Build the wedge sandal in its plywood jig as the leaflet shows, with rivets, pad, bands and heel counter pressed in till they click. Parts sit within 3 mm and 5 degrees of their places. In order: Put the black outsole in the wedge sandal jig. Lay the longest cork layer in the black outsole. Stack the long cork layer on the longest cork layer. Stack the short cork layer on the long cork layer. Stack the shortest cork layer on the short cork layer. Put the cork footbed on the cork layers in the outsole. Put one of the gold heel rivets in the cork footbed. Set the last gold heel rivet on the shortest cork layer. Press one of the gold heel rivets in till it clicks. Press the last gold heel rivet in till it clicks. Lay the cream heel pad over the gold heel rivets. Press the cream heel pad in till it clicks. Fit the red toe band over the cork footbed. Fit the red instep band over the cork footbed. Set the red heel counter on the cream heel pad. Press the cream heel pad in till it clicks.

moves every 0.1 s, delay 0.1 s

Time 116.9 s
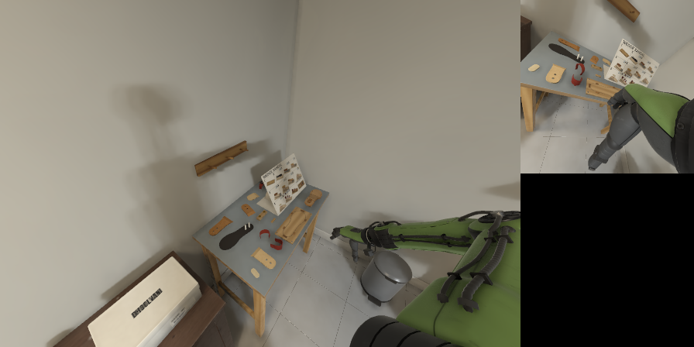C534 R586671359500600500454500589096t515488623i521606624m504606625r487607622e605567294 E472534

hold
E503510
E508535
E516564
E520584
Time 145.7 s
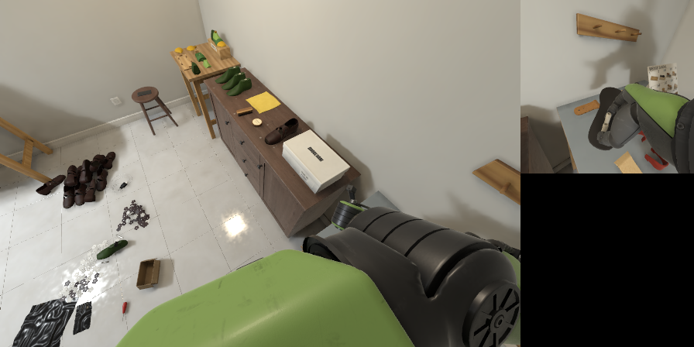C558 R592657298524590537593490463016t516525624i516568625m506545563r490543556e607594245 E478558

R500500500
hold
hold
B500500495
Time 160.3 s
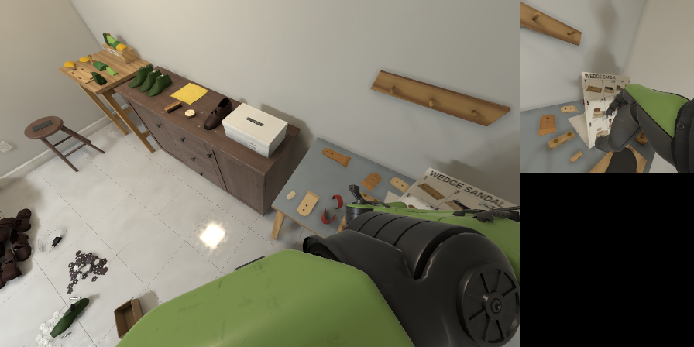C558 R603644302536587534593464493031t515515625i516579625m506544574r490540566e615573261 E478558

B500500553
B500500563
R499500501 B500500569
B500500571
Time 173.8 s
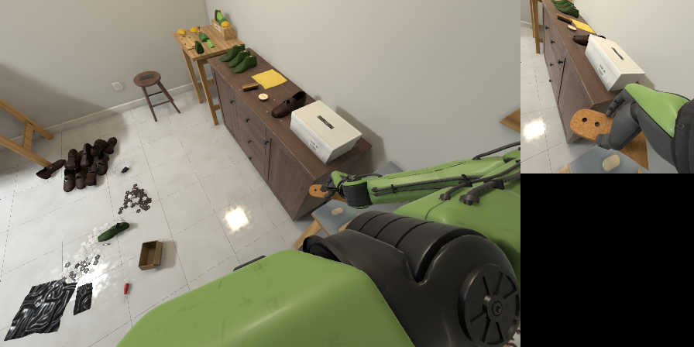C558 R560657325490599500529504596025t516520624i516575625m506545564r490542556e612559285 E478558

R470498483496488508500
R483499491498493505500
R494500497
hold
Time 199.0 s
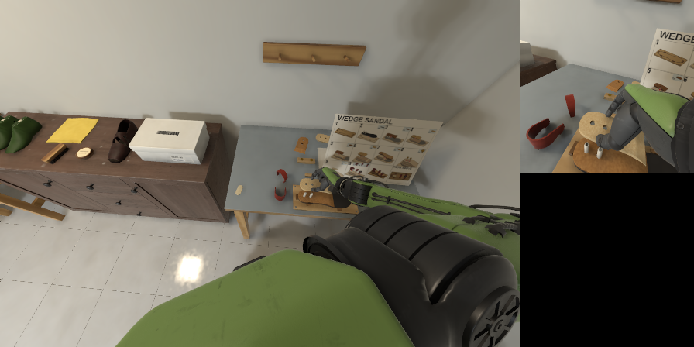C558 R553664338458590509509494599025t516520624i515574625m506545563r490542556e612583263 E478558

hold
hold
hold
R499503490497500499500
R499506480495500499500
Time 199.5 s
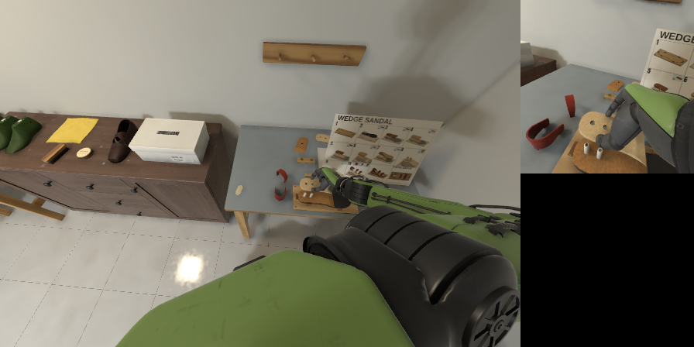C558 R553664338458590509508494599025t516520624i515574625m506545563r490542556e612582263 E478558

R499508481496500500500
R500508488
R500506494
R500504498
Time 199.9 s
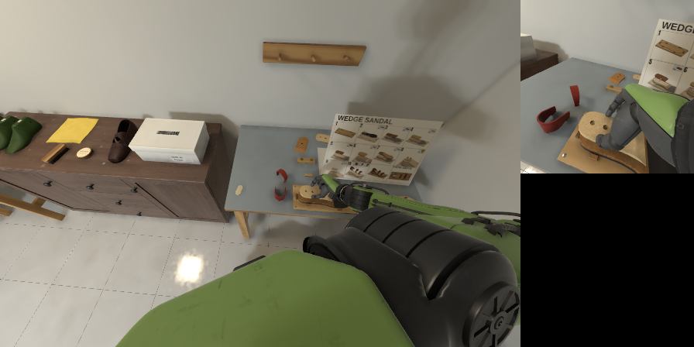C558 R553668331458591505509499600025t516520624i515574625m506545563r490542556e612583260 E478558

hold
hold
R499500500501500500500
hold
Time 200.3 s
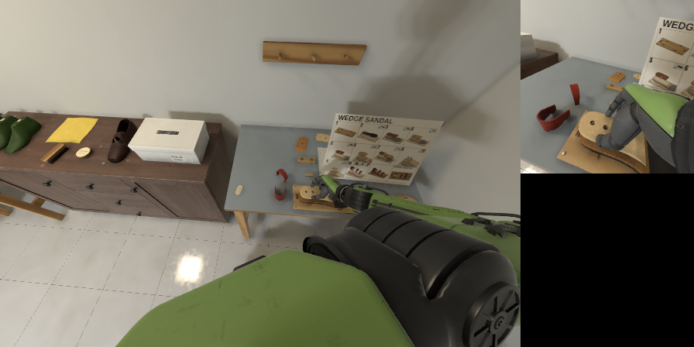C558 R553668331458591505508499600025t516520624i515574625m506545563r490542556e612583260 E478558

hold
R501497500499500500500
R501495500
R500498500
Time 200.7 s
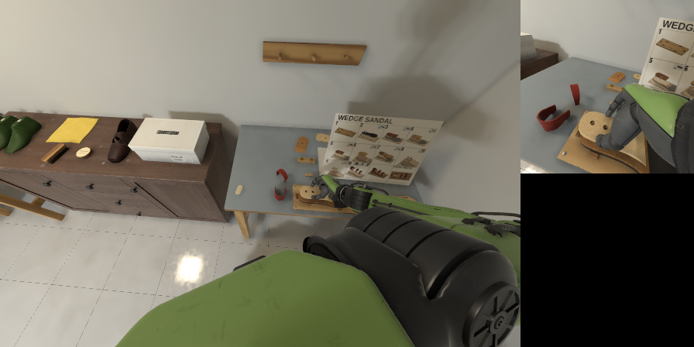C558 R553668331458591504508499600025t516520624i515574625m506545563r490542556e612583260 E478558

hold
hold
R500501500
hold
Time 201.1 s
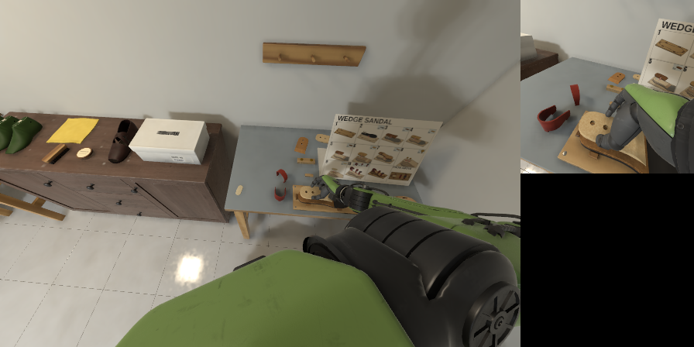C558 R553668331458591505509499600025t516520624i515574625m506545563r490542556e612583260 E478558

hold
R499500500
hold
R499501500
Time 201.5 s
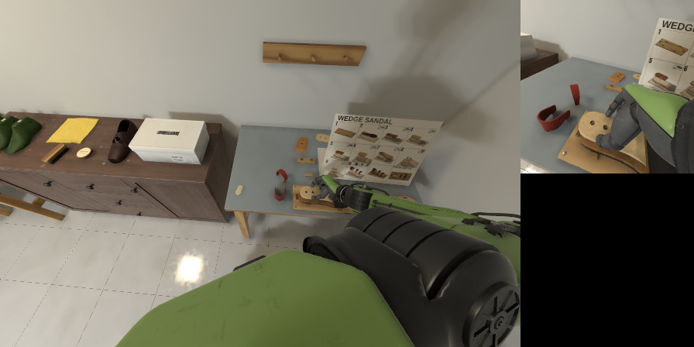C558 R553668331458591504509499600025t516520624i515574625m506545563r490542556e612583260 E478558

R500501500
R500502500e500502501
R500503500e500503501
R499503500e500504501
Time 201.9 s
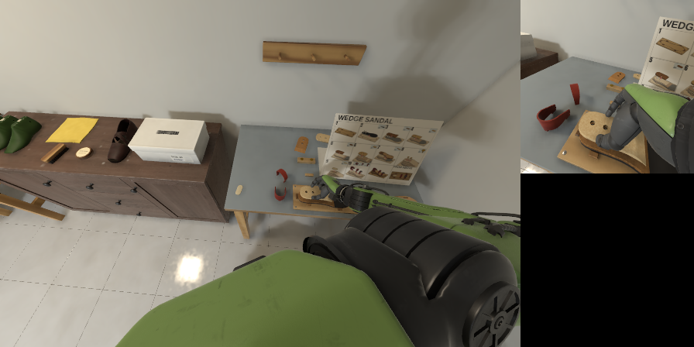C558 R553668331458591504509499600025t516520624i515574625m506545563r490542556e612582260 E478558

R500503500e500504500
R500504500e500504500
R500504500e500505500
R499505500e500505500
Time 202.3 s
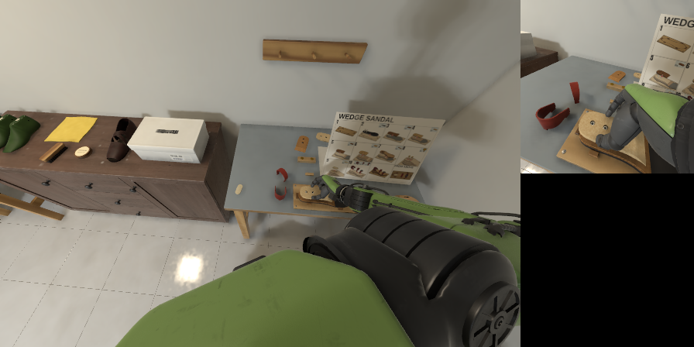C558 R553668331458591504509499600025t516520624i515574625m506545563r490542556e612582260 E478558

R499505500e500505500
R500505500e500505500
R500504500e500505500
R500505500e500505500
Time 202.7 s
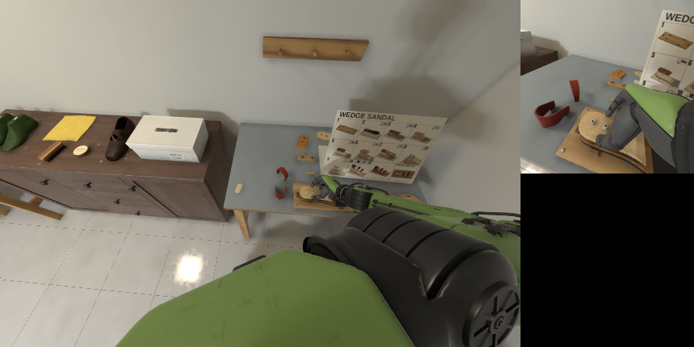C558 R553668331458591504509499600025t516520624i515574625m506545563r490542556e612583260 E478558

R500505500e500505500
R500504500e500505500
R500504500e500504500
R500504500e500504500
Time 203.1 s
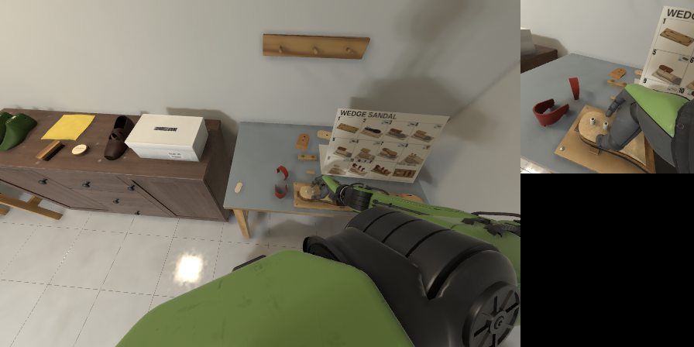C558 R553668331458591504509499600025t516520624i515574625m506545563r490542556e612583260 E478558

R500503500e500504500
R499502500e500503500
R499502500e500503500
R500502500e500502500
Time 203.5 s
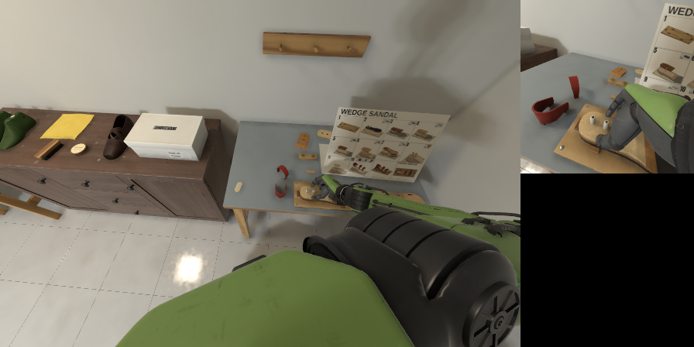C558 R553668331458591504509499600025t516520624i515574625m506545563r490542556e612582260 E478558

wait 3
Rt500510499i501491499
Rt499504500i500496500m500499504r500499504
Rt499497500i499503500m500500507r500499507
Rt499494500i499506500m500499509r500499507
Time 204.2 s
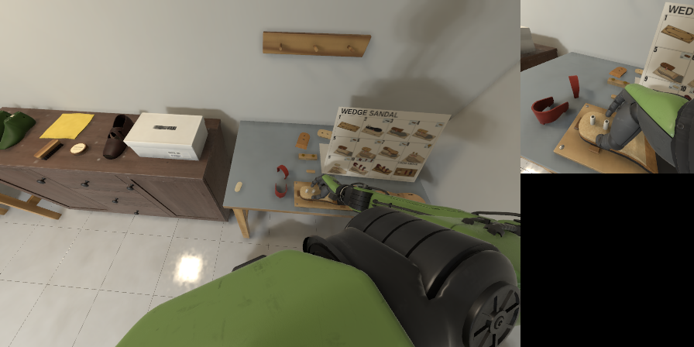C558 R553668331458591504509499600025t516520624i516574626m506544564r490542557e612582260 E478558

Rt499493500i500507500m500499507r500499506
Rt499493500r500499504
Rt499495500i500501500m500500502
Rt500499500
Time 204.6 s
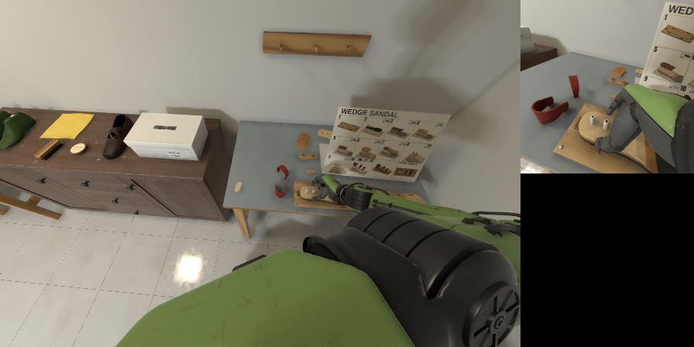C558 R553668331458591504509499600034t515513624i515581625m506543574r490540565e612583260 E478558

Rt500501500
hold
Rt500501500
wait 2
R498490503499502496500
R497479505497505492500
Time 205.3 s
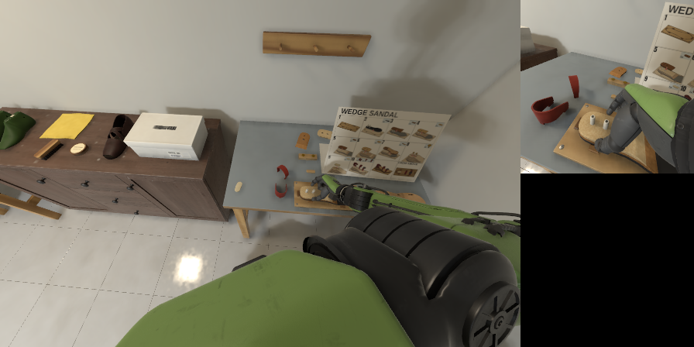C558 R553668331459591504509499600034t515513624i515581625m506543574r490540566e612583260 E478558

R494469504497507488500
R493463502498508487500
R493464498500508488500
R494472496501506491500
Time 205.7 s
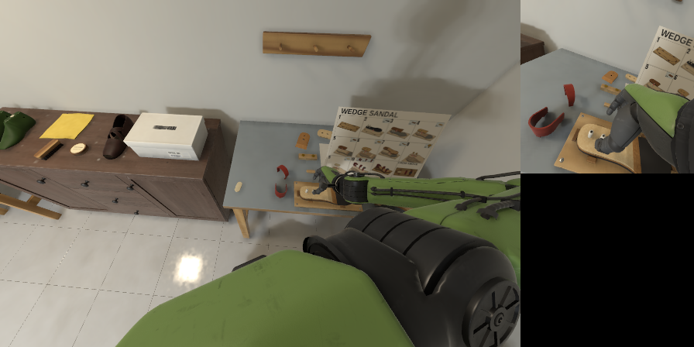C558 R551654333475597505519500598034t515513624i515581625m506543574r490540566e614569275 E478558

R497485497501503495500
R500495499
hold
hold
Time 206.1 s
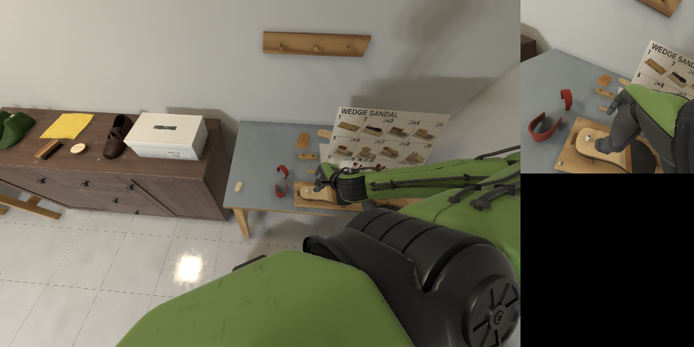C558 R551648332482598507523497597034t515513624i515581625m506543574r490540566e612561284 E478558

hold
B500500508
B500500522
R499500500 B500500538
R498500501 B500500551
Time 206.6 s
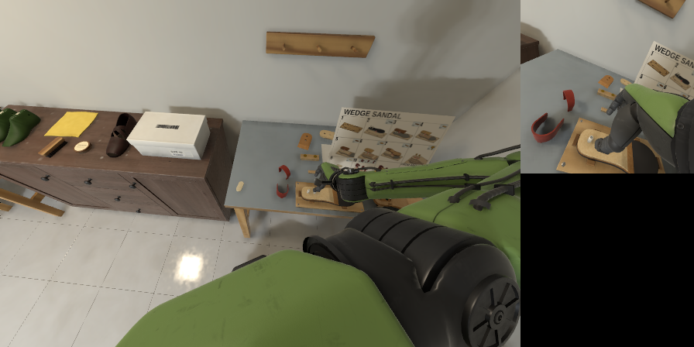C558 R550649332482598507523497597034t515513624i515581625m506543574r490540566e612561285 E478558

B500500562
B500500569
B500500572
B500500572
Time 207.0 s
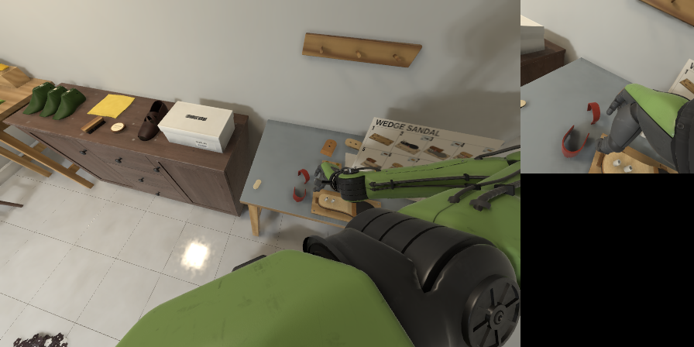C558 R550648332481598507523498597034t515513624i515581625m506543574r490540566e612561284 E478558

B500500566
B500500559
B500500548
B500500534
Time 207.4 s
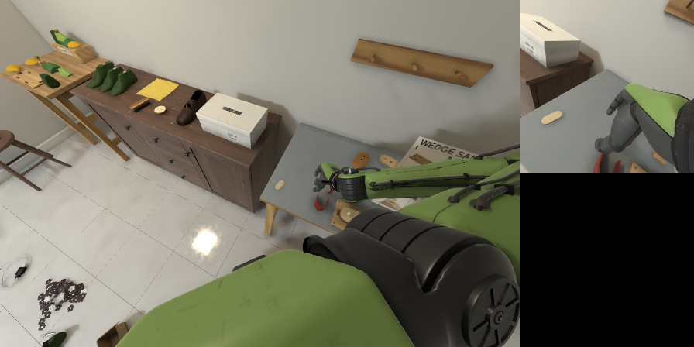C558 R550648332482598507523498597034t515513624i515581625m506543574r490540566e612561284 E478558

B500500518
hold
hold
R500500500
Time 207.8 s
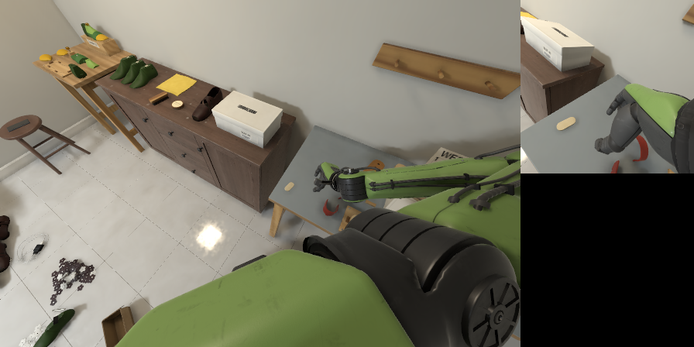C558 R550648332482598507523498597034t515513624i515581625m506543574r490540566e612560284 E478558

R500500500
hold
hold
R500500500
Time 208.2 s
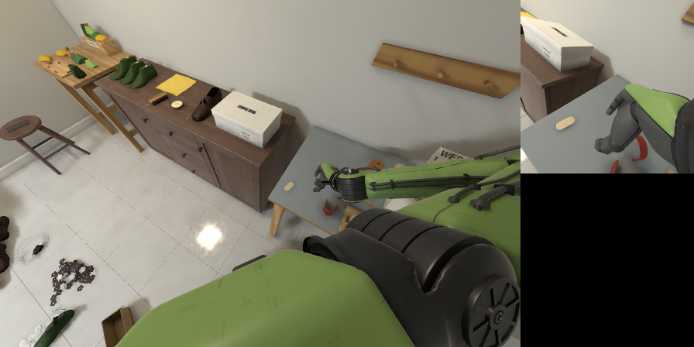C558 R551649332482598507523498597034t515513624i515581625m506543574r490540566e612561284 E478558

R500504500e500504500
R500512500e500512500
R499520500e501521497
R499525500e502530492
R499528500e503534488
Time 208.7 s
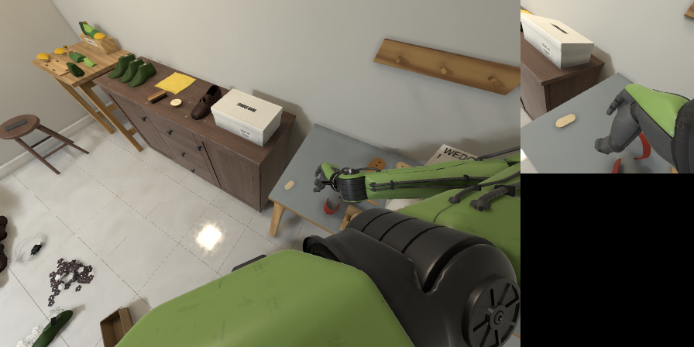C558 R551649332482598507523498597034t515513624i515581625m506543574r490540566e612561283 E478558

R499527500e502532490
R499524500e501525496
R498522501e500521501
R498520501e498515508
